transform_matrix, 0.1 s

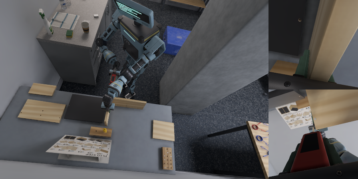R 408 150 914, 72 69 1, -69 72 2, 42. L 625 386 874, 11 12 -99, -72 70 0, 18. Base. Camera 824 739 2058, -41 -29 -87, -77 62 15
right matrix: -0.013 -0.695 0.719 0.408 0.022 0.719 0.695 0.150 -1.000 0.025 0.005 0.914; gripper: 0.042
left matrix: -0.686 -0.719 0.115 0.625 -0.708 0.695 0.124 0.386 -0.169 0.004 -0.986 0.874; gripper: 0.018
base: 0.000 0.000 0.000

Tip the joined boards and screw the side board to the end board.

right matrix: -0.010 -0.656 0.754 0.427 0.042 0.753 0.656 0.145 -0.999 0.038 0.020 0.956; gripper: 0.032
left matrix: -0.686 -0.718 0.118 0.625 -0.707 0.696 0.127 0.386 -0.173 0.003 -0.985 0.875; gripper: 0.000
